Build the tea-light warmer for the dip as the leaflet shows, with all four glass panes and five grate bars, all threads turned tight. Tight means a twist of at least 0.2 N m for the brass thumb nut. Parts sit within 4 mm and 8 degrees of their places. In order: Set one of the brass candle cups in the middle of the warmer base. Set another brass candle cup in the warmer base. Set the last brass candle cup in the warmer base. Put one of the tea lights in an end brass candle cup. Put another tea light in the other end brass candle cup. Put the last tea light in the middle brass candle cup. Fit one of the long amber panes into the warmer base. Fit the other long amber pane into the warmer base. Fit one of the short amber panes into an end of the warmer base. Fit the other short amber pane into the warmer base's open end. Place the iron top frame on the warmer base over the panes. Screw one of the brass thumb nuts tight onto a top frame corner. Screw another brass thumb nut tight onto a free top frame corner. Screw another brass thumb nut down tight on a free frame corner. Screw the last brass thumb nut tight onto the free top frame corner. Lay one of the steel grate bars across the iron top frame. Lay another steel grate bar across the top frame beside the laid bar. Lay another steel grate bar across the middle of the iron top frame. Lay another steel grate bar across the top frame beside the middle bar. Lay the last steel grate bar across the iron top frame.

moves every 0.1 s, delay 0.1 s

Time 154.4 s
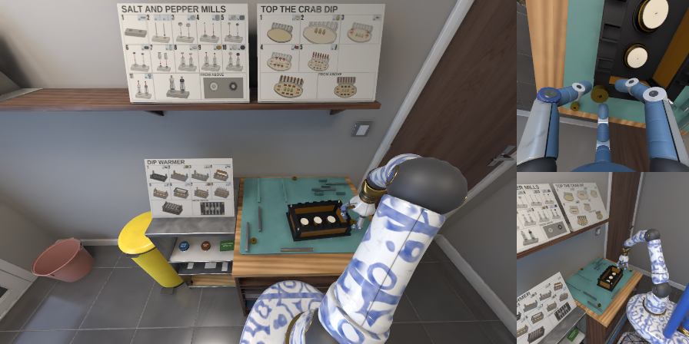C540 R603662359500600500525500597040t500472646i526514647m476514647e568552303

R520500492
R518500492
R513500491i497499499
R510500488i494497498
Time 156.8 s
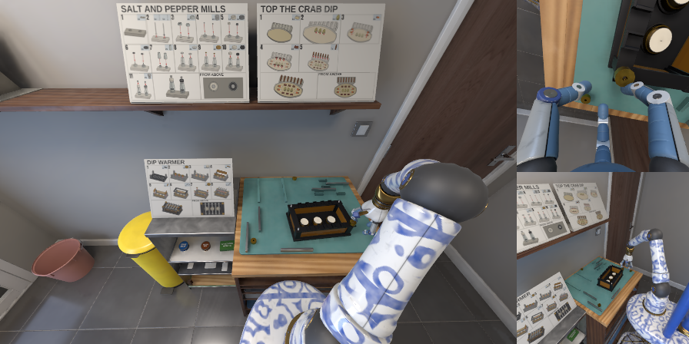C540 R612663351500600501525500597041t500472647i522522646m476514647e572552299

R486500495i497495499
R485501501i503495501
R487500507i508499503
R489501511i512501504
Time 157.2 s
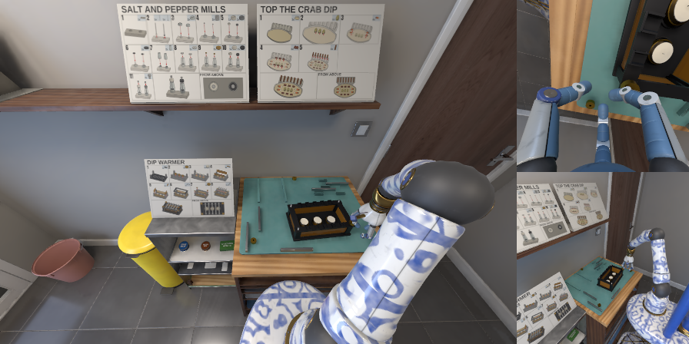C540 R607662349500600501525499597031t500472646i509512642m476514647e569549298

R493502514i517503506
R498502516i521506507
R505502515i523512509
R509502513i525518510
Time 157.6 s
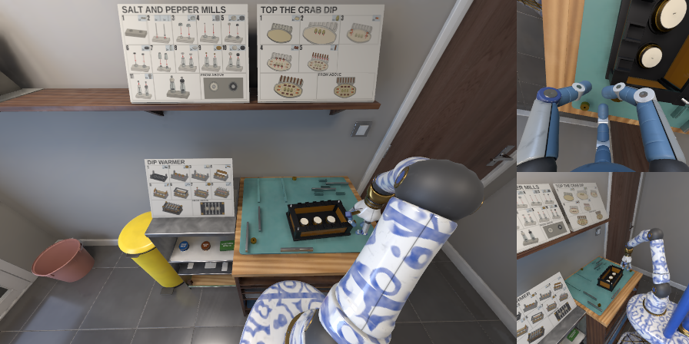C540 R605662353500600500525500597028t500472646i511499639m476514647e569550300

R512502510i525525511
R514502506i525531511
R512503501i523537510
R510504497i519541509
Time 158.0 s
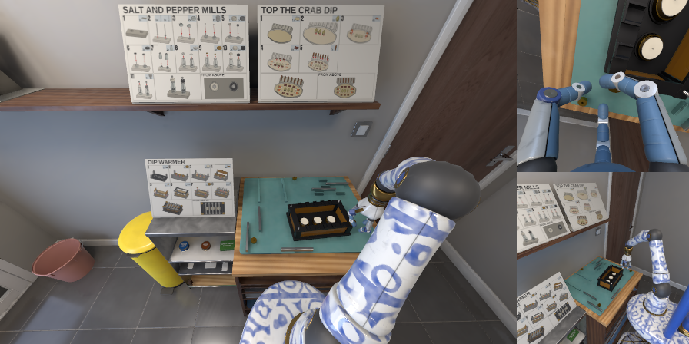C540 R610662355499600500524501597039t500472646i525490640m476514647e572552302

R506504494i515542507
R501505492i511542506
R496506493i507540505
R492506496i506536504
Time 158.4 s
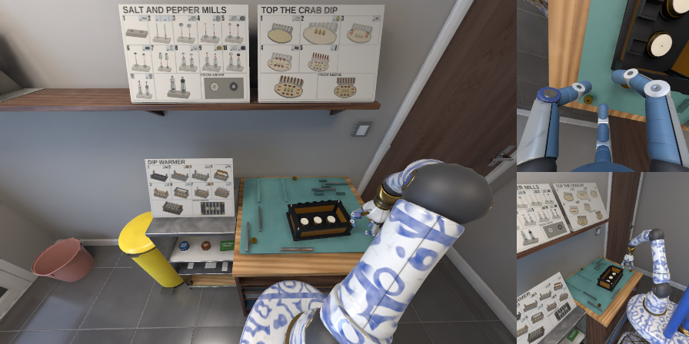C540 R611661351498600501523500597045t500472646i536504645m476514647e572551299

R489506501i505532503
R486506506i506527502
R487506511i508527502
R489505516i512526502
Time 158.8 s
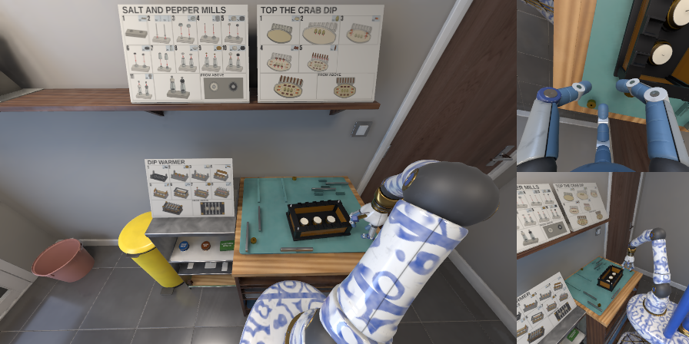C540 R607661348499600501524499597040t500472647i524516647m476514647e569549297

R495504520
R501504521i515527502
R505504521i517530503
R510504519i518534503
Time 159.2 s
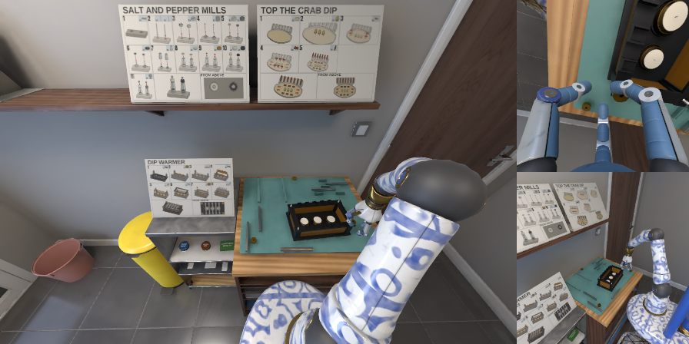C540 R605662353499600500524500597035t500472647i521507646m476514647e569550300

R513504515i517540503
R515503510i515546503
R514503504i511551503
R512503499i506554502
